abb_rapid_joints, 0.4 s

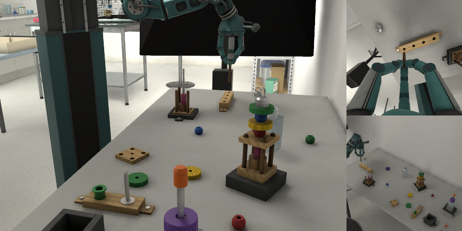R joints -49 20 86 16 -70 155, 367 380 145, -1 0 -100, -28 -96 0, 4, tips 0 -11 152, 9 5 152, -8 4 152. Torso joints 811. Base. Camera 1193 -589 372, -72 61 -33, 65 76 -1
MoveAbsJ [-49.4,20.2,85.8,16.5,-69.7,155.2], vmax, fine, tool0;
g_MoveTo 3.9;
Set_thumb [0.0,-10.9,151.9];
Set_index [9.3,5.4,151.8];
Set_middle [-7.8,4.5,152.0];
Set_torso [811.1];
Set_base [0.0,0.0,0.0];

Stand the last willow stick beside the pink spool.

MoveAbsJ [-44.5,16.1,94.1,19.5,-75.3,151.0], vmax, fine, tool0;
g_MoveTo 0.0;
Set_thumb [0.0,-2.3,147.5];
Set_index [-1.4,-0.7,145.6];
Set_middle [3.1,-1.7,145.3];
Set_base [-0.1,0.0,0.0];
